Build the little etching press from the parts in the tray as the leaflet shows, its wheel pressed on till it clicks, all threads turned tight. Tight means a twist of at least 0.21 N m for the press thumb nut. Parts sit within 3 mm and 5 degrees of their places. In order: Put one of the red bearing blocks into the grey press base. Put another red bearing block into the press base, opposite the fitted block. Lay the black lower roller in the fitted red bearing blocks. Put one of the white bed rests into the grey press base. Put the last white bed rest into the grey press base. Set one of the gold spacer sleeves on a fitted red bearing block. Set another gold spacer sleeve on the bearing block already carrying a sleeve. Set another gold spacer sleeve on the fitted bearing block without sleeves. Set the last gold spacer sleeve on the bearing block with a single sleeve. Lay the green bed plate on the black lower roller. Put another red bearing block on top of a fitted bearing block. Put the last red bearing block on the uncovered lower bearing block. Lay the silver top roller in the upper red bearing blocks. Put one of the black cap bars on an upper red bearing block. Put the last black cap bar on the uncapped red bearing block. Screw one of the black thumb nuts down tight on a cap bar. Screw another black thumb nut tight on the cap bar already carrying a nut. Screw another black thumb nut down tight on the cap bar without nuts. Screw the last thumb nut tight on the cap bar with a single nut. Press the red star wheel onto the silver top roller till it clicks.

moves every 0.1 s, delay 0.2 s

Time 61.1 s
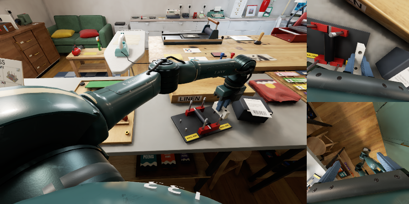C542 R615561223500600500483500401110e611532153 L581607353501600500596499529019e508550331 E541542

L500511500
L500511500
L500509500
L500505500
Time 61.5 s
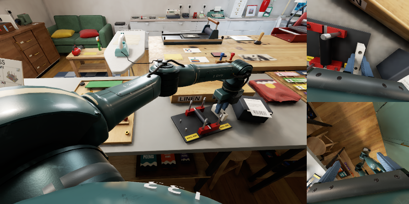C542 R615561223500600500483500401110e611532153 L581611353502600500596498529019e508552331 E541542

hold
L500501500
hold
L500501500500500500510
L500501500500500500508
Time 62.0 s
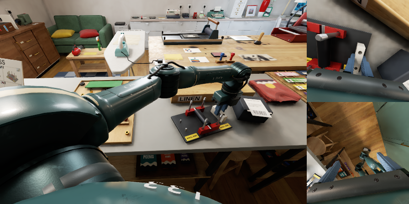C542 R615561223500600500483500401110e611532153 L581613353502600500596498529019e508553330 E541542

hold
hold
L500497500
L500484500
L500468500
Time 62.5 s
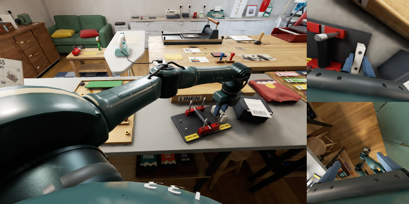C542 R615561223500600500483500401110e611532153 L581613353502600500596498529027e508553330 E541542

L500454500
L497448500499499500507
L485452501500497500500
L470462502500494500500
